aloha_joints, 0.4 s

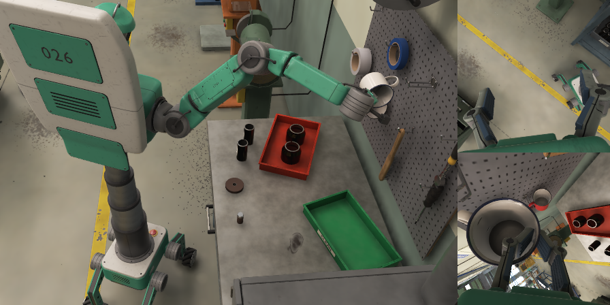R joints 162 37 -113 68 -93 97 19, 150 -890 609, 83 -19 -53, -34 57 -75, 4. L joints 166 -5 -25 143 79 -28 69, 370 352 332, 41 -14 -90, -30 -95 1, 116. Torso joints 460. Base. Camera -1051 -792 1494, 67 20 -71, 31 -95 2
[2.900, -0.095, -0.433, 2.489, 1.377, -0.482, 1.202, 1.00, 2.835, 0.641, -1.973, 1.178, -1.615, 1.686, 0.327, 0.03, 0.460, 0.000, 0.000, 0.000]

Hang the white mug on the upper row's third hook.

[2.898, -0.090, -0.434, 2.490, 1.383, -0.478, 1.192, 1.00, 2.844, 0.731, -2.010, 0.977, -1.510, 1.707, 0.527, 0.00, 0.461, 0.000, 0.000, 0.000]
